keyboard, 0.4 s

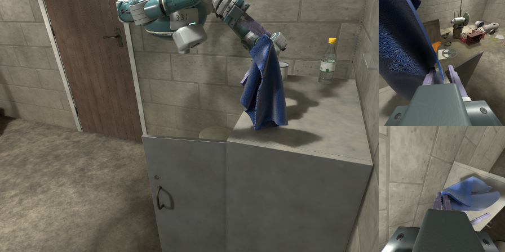R 230 193 893, 76 59 -26, -61 79 -1, 3. L 191 369 946, -60 47 -65, -73 1 68, 33. Camera 1435, -3 49 87, 100 7 0

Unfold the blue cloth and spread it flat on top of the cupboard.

R> x3 L> a5 f4 s7
